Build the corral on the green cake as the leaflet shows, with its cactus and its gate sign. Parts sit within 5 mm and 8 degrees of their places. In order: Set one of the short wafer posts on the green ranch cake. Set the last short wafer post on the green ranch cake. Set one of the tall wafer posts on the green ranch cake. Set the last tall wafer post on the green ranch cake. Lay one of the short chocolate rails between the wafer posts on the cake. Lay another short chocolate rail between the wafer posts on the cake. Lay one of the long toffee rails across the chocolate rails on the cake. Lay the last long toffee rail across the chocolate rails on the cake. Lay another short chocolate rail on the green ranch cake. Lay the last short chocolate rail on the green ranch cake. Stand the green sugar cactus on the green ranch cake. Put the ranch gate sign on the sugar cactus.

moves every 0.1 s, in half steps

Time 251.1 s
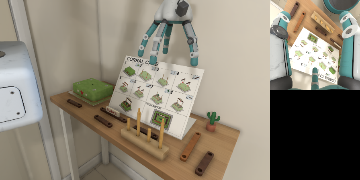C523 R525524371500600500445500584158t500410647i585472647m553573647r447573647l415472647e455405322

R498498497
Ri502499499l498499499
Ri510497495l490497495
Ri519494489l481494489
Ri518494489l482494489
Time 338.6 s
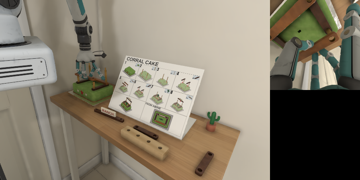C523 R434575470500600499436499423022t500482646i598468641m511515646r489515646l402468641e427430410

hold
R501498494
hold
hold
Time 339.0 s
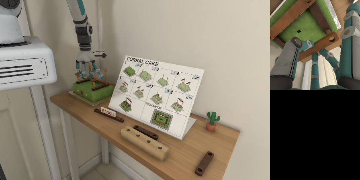C523 R434575470500600499436499423022t500482646i598468641m511515646r489515646l402468641e427430410

hold
R502500496503500501500
R503502498506498501500
R503508498
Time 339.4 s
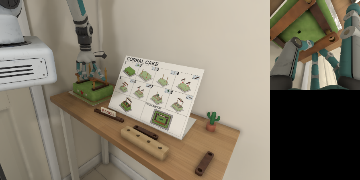C523 R434576470499600502437501422022t500482646i598468641m511515646r489515646l402468641e428430410

R501518497
R499532496
R499538498
R499536498
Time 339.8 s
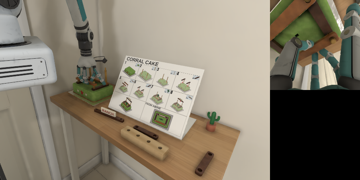C523 R434583470499600501437501422022t500482646i598468641m511515646r489515646l402468641e428434413

R499526498
R499514496
Rm498490496
hold
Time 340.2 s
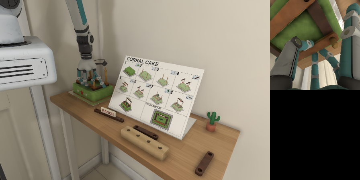C523 R434586470499600502437501422022t500482646i598468641m511515646r489515646l402468641e428437415

hold
Rt500507497m499495498r502494497
R499500498t500501500i501500500m500500499r501500500l499500500
Rt500499500m500501500r500501500
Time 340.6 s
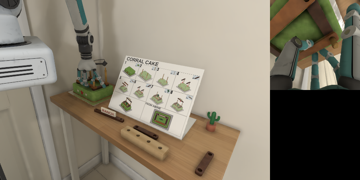C523 R434587470499600502437501422024t500480647i598468641m511516646r489516647l402468641e428437415

Rm501501500r499501500
R501498497t500499499
R501496497i499500501m501501500r499501500l501500501
R501488497t500495500i500500501m504504500r496504500l500500501
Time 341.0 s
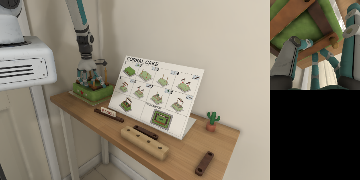C523 R434586470499600502437501422027t500479646i599468641m512518646r488517647l402468641e428437415

R501480494t500491500i507498495m506507500r495507500l493498495
R512476482500504500500t500491500i510497492m506507500r494507500l490497492
R528478470500510500500t500494500i508497494l492498494
R550482448500518500500r498503500l496499497
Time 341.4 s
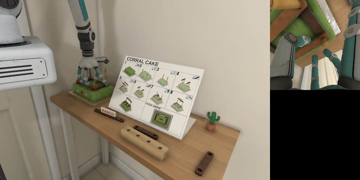C523 R439582466499600502433501426045t500469646i606466636m518525646r482524646l395466636e430433412

R565484428500522500500i504499497l496499497
R577488413498526501500i505498496l496499496
R581492405498528501500i505498496l496499496
R581496401499528498500i504499496
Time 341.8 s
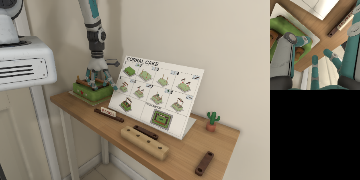C523 R456580447499600501420500441047t500469646i611464631m519525646r482525646l393466635e440427404

R578498400499530498500l497499497
R577500399500530500500i502499498
R576500397500530500500i502499498
R576502397497532499500i504499496
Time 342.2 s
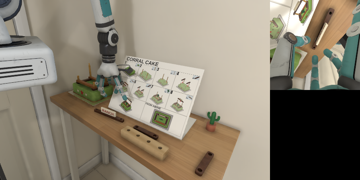C523 R471580428499600502409499458047t500469646i611464631m519525646r482525646l394466636e451423394

R577504399497532499500i502499498
R578504400499532498500i503499497
R579504402499534498500
R581506405499536498500i501500499
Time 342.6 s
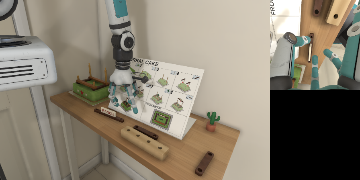C523 R490581404499600502401499485047t500469646i612463630m519525646r482525646l394466636e463423383

R583510409497536499500i501500499
R585510410497538499500
R586510412499538498500i502499498
R588512413499538498500
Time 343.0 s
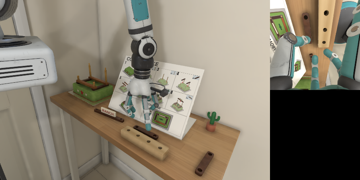C523 R508584385499600502401499514047t500469646i612464630m519525646r482525646l394466636e475425371

R591516416499538498500
R594520421497536499500i501500499
R596522424497536499500
R599524432499536498500
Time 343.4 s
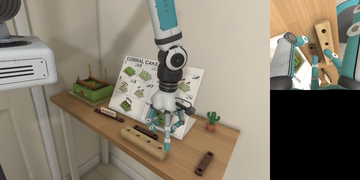C523 R529589368499600501409499541047t500469646i612464630m519525646r482525646l394466636e486433359

R601528438499534498500
R605534445499530498500
R605538452499528498500
R596540460499526498500
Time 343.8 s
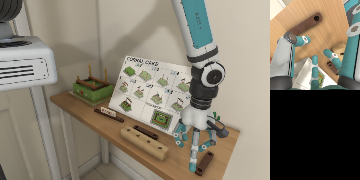C523 R552597357499600501420499560047t500469646i611464631m519525646r482525646l394466636e496446351

R581538470499522498500i502499498
R554534481499514498500
R529526490499506498500
R512512497
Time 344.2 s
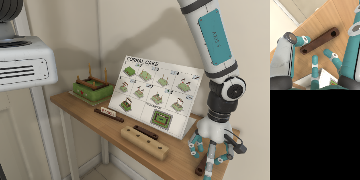C523 R562603353499600500426499567047t500469646i613463629m519525646r482525646l394466636e502458349

R502502499
hold
hold
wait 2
R498498501
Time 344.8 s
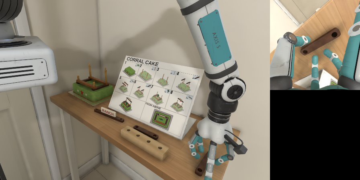C523 R563604353500600500426500567047t500469646i613463629m519525646r482525646l394466636e503459349

R498498504
hold
hold
hold
R497506499t500503500m498498500r502497500l493497493
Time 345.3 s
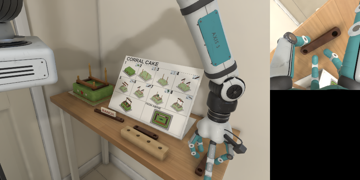C523 R563604353500600500426500567047t500469646i613463629m519525646r482525646l394466636e503459349

R497516499500502500500t500506500m496495500r504495500
R497516499t500509500m494493500r506492500
R497510499t500511500m494491500r506491500
Rt500504500m498497500r502498500
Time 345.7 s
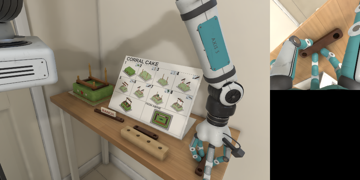C523 R563607353500600500427500568027t500479647i613463629m513518647r487517647l392465633e503461349

Rt500504498i499501501m497496498r503496498l496499497
Rt500508495i496501504m495494496r505493496l499500499
Rt500513493i493502506m493491494r507490494l503501502
Rt500511495m494492496r506491495l506502505
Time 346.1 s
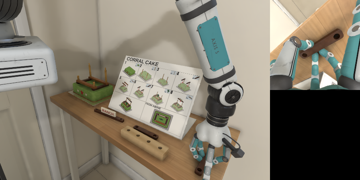C523 R562607353500600500427500568022t500482645i608465633m511516645r489516646l393465634e504462349

Ri494502505m496492496l506502505
Ri494502505l506502505
Ri494502505l506502504
R499492498i495502504l505502503
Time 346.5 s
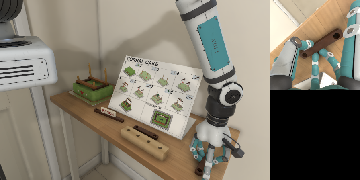C523 R562607353500600500427500568022t500481646i602467639m511515645r490516645l400467640e504461349

R497484499
R489474505r504492496l505502503
R476464514499502498500l506502503
R454456528499506498500
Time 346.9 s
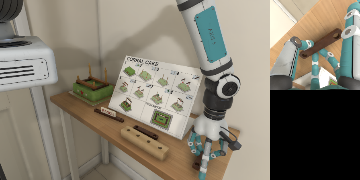C523 R559601355500600500427500569022t500481646i599468640m511515645r489516646l406470643e502456350

R432452543500508500500l504501502
R414448555501508502500l504501502
R407448562500508500500
R404450566500506500500
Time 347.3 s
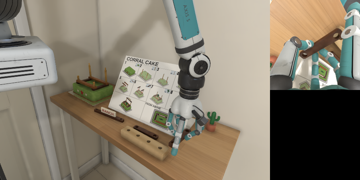C523 R541591368501600500432501573022t500481646i599468640m511515645r489516646l410471645e493441357

R405454570501504502500
R406456572501504502500
R409456572
R411458576
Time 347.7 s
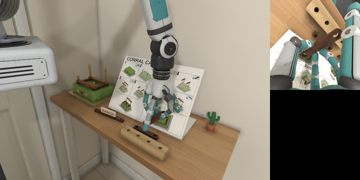C523 R520581384501600500434501575022t500481646i599468640m511515645r489516646l411471645e480428366

R413460579501498502500
R413462582501496502500
R414462584501496502500
R415464582501496502500
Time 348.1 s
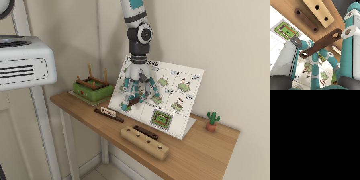C523 R504574399501600500432501573022t500481646i599468640m511515645r489516646l411471645e466420374

R417466584501494502500
R417466584501494502500t500511494m497492496r503491495
R415464585501494502500
R416464587501494502500
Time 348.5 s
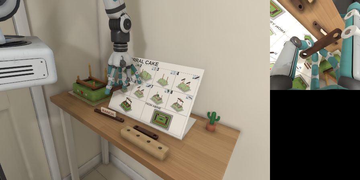C523 R483566420501600500429501570022t500481646i599468640m511515645r489515645l411471645e452415380

R418466586501494502500
R420466586501492502500
R423468587501492502500
R435474584
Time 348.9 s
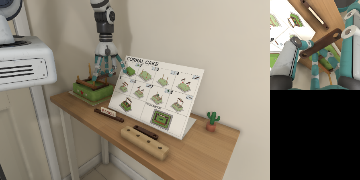C523 R466559439501600500426501567022t500481646i599468640m511515645r489515645l411471645e441414385

R447480576501496502500
R460486567501496502500
R470490563
R475494567503498501500
